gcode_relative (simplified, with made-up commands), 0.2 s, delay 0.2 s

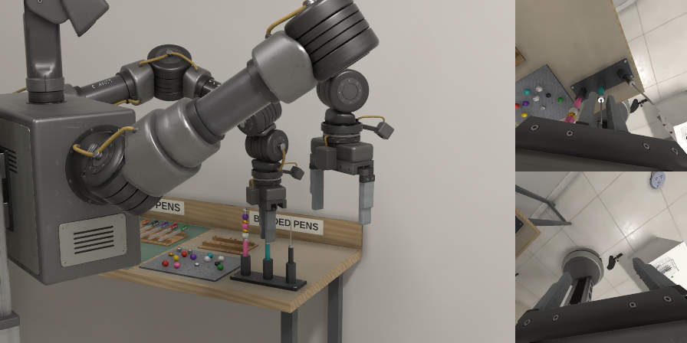R 428 -346 278, 0 0 -100, 0 -100 0, 110. L 567 50 111, 0 0 -100, -25 -97 0, 20. Camera -478 -1349 640, 58 79 -21, 81 -59 -1

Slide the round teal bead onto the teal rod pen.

T2 G91 G1 X0.0 Y-0.1 Z16.2 A0.0 B0.0 C0.0 S27.8
